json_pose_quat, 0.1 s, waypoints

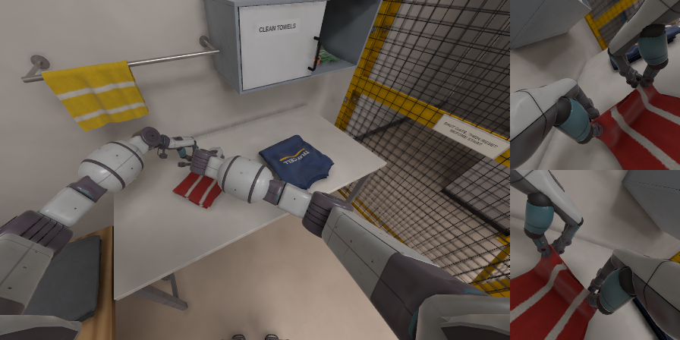R 735 185 97, 19 -2 -98, 97 -15 19, 0, tips 22 42 153, 31 63 155, 6 59 153. L 803 319 99, 13 -12 -98, -70 69 -18, 0, tips 22 -43 153, 30 -62 155, 6 -60 154. Base. Head 0 48. Camera 117 0 759, 67 0 -74, 0 -100 0
{"right": {"position": [0.735, 0.185, 0.097], "rotation": [0.070, 0.755, 0.649, 0.066], "gripper": 0.000, "thumb": [0.022, 0.042, 0.153], "index": [0.031, 0.063, 0.155], "middle": [0.006, 0.059, 0.153]}, "left": {"position": [0.803, 0.319, 0.099], "rotation": [0.038, -0.386, 0.918, -0.082], "gripper": 0.000, "thumb": [0.022, -0.043, 0.153], "index": [0.030, -0.062, 0.155], "middle": [0.006, -0.060, 0.154]}, "base": [0.000, 0.000, 0.000], "head": [-0.001, 0.836]}

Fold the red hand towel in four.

{"right": {"position": [0.706, 0.199, 0.100], "rotation": [0.105, 0.759, 0.637, 0.088], "thumb": [0.025, 0.074, 0.140], "index": [0.028, 0.039, 0.144], "middle": [0.007, 0.050, 0.148]}, "left": {"position": [0.773, 0.336, 0.103], "rotation": [0.053, -0.394, 0.910, -0.120], "thumb": [0.025, -0.075, 0.140], "index": [0.028, -0.040, 0.144], "middle": [0.007, -0.051, 0.149]}, "head": [-0.010, 0.837]}
